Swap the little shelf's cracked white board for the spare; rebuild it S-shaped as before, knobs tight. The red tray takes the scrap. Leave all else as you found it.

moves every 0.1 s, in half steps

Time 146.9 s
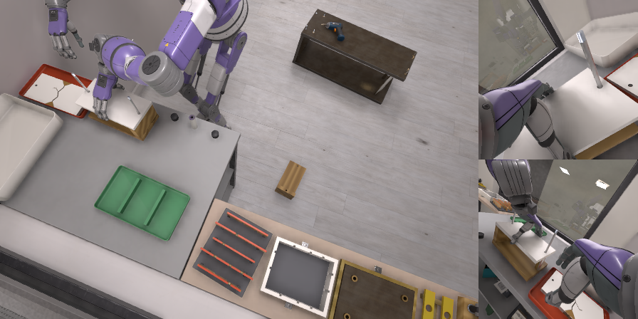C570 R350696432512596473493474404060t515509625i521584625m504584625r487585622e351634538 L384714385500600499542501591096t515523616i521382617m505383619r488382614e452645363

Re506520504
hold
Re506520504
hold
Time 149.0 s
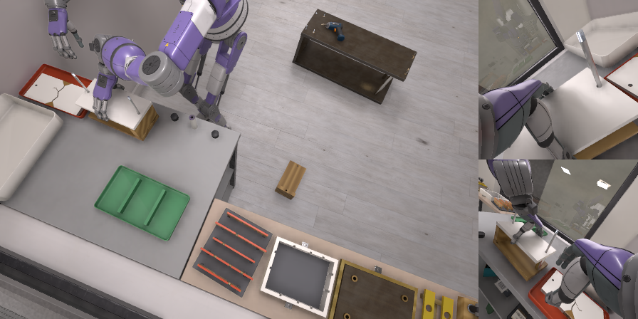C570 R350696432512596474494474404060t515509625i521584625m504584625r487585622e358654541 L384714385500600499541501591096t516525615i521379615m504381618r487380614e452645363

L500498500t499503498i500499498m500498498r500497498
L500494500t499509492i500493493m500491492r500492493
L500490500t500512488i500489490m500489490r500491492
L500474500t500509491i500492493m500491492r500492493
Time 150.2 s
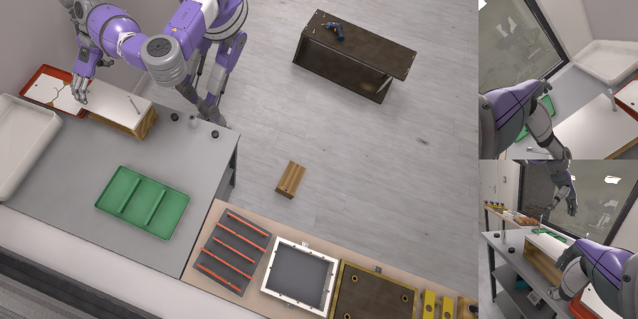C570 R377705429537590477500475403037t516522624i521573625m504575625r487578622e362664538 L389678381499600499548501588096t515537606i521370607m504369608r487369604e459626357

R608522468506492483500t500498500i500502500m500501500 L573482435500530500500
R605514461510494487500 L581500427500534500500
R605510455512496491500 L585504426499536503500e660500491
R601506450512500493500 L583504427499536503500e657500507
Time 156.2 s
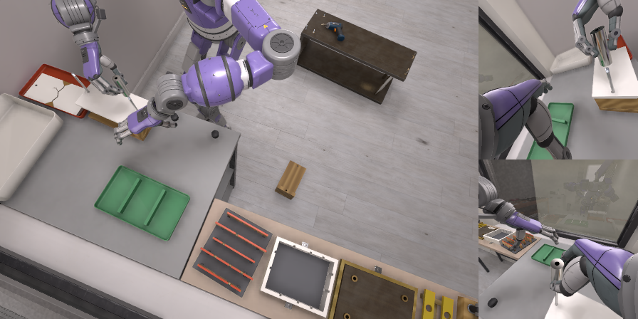C570 R412671373551585486476499403017t515531624i521563626m504562625r487556622e361669461 L434682337495600498597505524096t515537606i521370607m504369608r487369604e531628366

hold
R500500500
hold
R502500499
R502504499501500502500
R504508499
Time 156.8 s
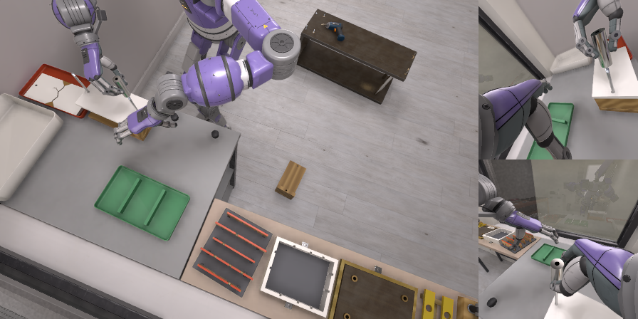C570 R412672372551585486475499403017t515531624i521563626m504562625r487556622e362669461 L434682337495600498597505524096t515537606i521370607m504369608r487369604e531628366

R504512499499500503500
R502512499
R500512500
R500512500
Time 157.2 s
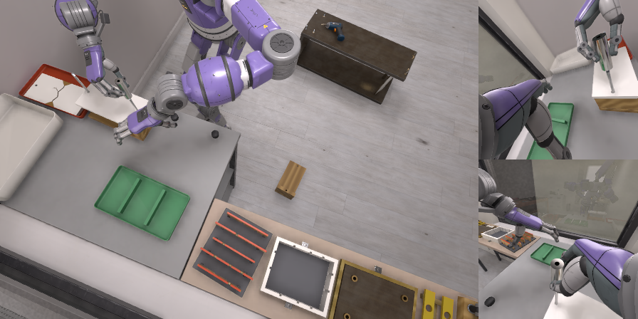C570 R413674372550585486475498403017t515531624i521563626m504562625r487556622e362670462 L434682338495600498597505524096t515537606i521370607m504369608r487369604e531628366

R500512500
R500512500
R500508500
hold
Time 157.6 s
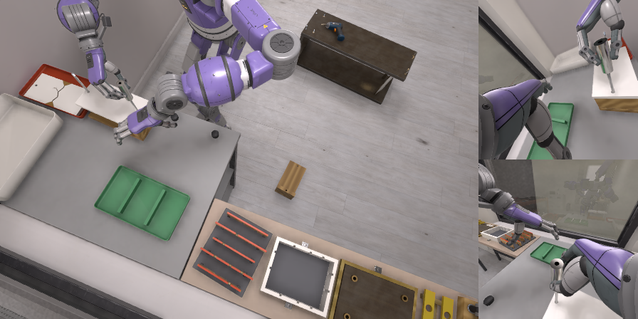C570 R413677372550585486475498403017t515531624i521563626m504562625r487556622e362671462 L434682337495600498597505524096t515537606i521370607m504369608r487369604e531628366

hold
R500518500
R500538500
R500556500
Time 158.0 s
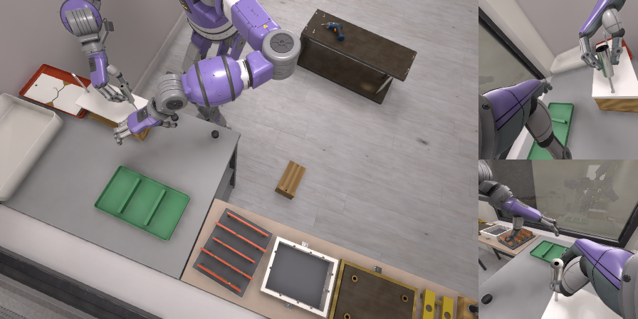C570 R413682372550585486475498403017t515531624i521563626m504562625r487556622e363673464 L434682337495600498597505524096t515537606i521370607m504369608r487369604e531628366

R500560500
R500564500
R500562500e506520521
R500556500
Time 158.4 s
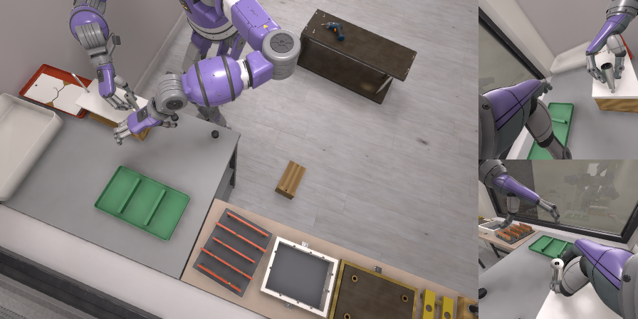C570 R413694372550585486475498403017t515531624i521563626m504562625r487556622e365678468 L434682337495600498597505524096t515537606i521370607m504369608r487369604e531628366

R500548500
R500534500
R500524500
hold
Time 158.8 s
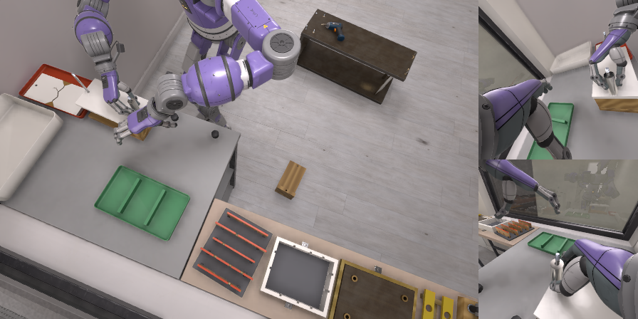C570 R413701372550585486475498403017t515531624i521563626m504562625r487556622e366681470 L434682337495600498597505524096t515537606i521370607m504369608r487369604e531628366

hold
R500500500502500499500
hold
hold
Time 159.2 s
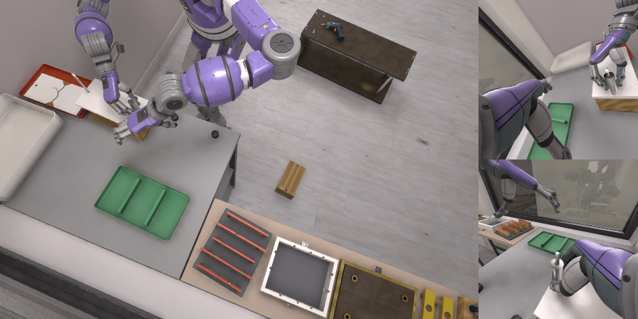C570 R413701372550585486475499403017t515531624i521563626m504562625r487556622e367681470 L434682337495600498597505524096t515537606i521370607m504369608r487369604e531628366

R500502500t502513496i499490497m500497499 Lt500497503i500503503m500503503r500503503
Rt501505499i500497499m500499500 Lt500491508i500508507m500509507r500508507
Rt500499500i500501500m500501500r500501500 Lt500488510i500512510m500513510r500512510
Rt500499500i500501500m500502500r500502500 Lt500490508i500513509m500513509r500512509
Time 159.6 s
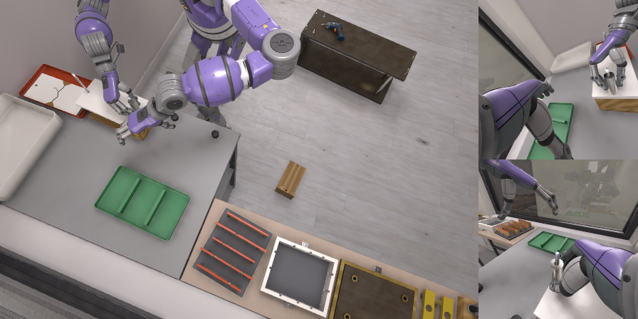C570 R413701372550585486475499403019t515529625i521564626m504563626r487556622e367681470 L434682338495600498597505524096t515528614i521379615m504379616r487378612e531628366

R500500500t500498500i500502500m500502500r500503500 L503504507501498502500t501492505i500513509m500512508r500512508
R500498500t500498500i500502500m500503500r500503500 L508508514499496503500t501495503i500513508m500512507r500512508
R500494500t500495500i500506500m500505500r500507500 L511514522499494503500t500496502i500512506m500511505r500512506
R498490501t500490500i500510500m500510500r500514500 L513518527497492503500t500496502i500514504m500512503r500512503
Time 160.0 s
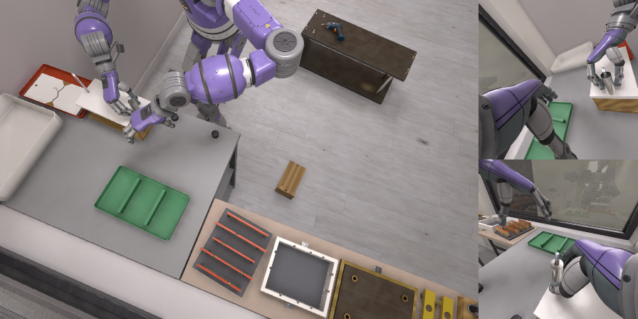C570 R413701372550585486475499403027t515526625i521568626m504567625r487561622e366681470 L436684341493600498596507527096t515520619i521395624m504393624r487393621e533629367

R483486505t500486500i500514500m500514500r500518500 L515522533498490505500t500495503i500512502m500511502r500513501
R464482512t500485500i500514500m500516500r500521500 L520526539497490508500t500492505i500509501m500511501r500512500
R444476528m500511500 L521528543497488508500t500492504i500510500m500512500r500513500
R443472546 L520528546497488508500t500488504i500511500m500512500r500512500
